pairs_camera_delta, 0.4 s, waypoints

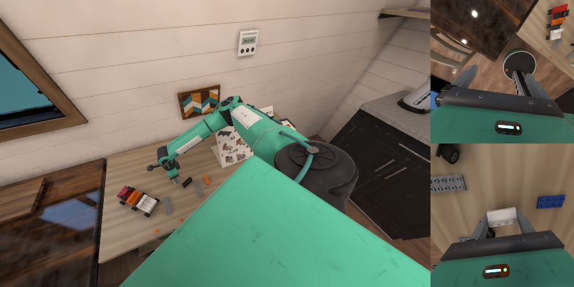R -234 192 829, 0 65 76, -48 -66 57, 63. L -501 279 148, 0 66 75, 70 -54 48, 110. Base. Head -46 49. Camera 798, 0 -66 -75

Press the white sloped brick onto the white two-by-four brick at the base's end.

R: position x=-19 y=+2 z=-45 rotation rx=+0.1 ry=-18.8 rz=-22.2 grip=-13 | L: position x=+0 y=+0 z=+0 rotation rx=+0.0 ry=-0.1 rz=+0.0 | base forward=+0 left=+0 turn_left=+0.0
